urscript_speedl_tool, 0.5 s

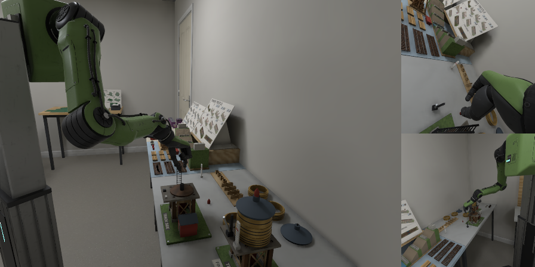R -66 364 837, 22 97 -13, 62 -4 78, 7, tips 15 30 125, 16 62 126, 6 43 74, -10 40 66. Base. Camera 524, 1 26 97, 100 -3 0

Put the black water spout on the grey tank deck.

speedl(in_tool([0.032, 0.010, 0.066, -0.26, -0.29, -0.62]), a=5)
rq_move(235)
set_thumb([0.000, 0.000, 0.000])
set_index([0.000, 0.000, 0.000])
set_middle([0.000, 0.000, 0.000])
set_ring([0.000, 0.000, 0.000])
set_base([0.000, 0.000, 0.000])
